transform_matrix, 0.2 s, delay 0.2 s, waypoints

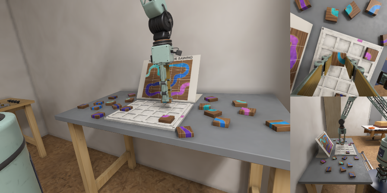R 692 -194 907, -1 -1 -100, -98 -18 1, 50. Base. Camera 20 -489 1102, 82 52 -25, 51 -86 -11
matrix: 0.176 -0.984 -0.011 0.692 -0.984 -0.176 -0.014 -0.194 0.012 0.014 -1.000 0.907; gripper: 0.050
base: 0.000 0.000 0.000

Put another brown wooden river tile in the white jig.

matrix: 0.102 -0.995 0.000 0.740 -0.995 -0.102 0.000 -0.129 0.000 0.000 -1.000 0.902; gripper: 0.041
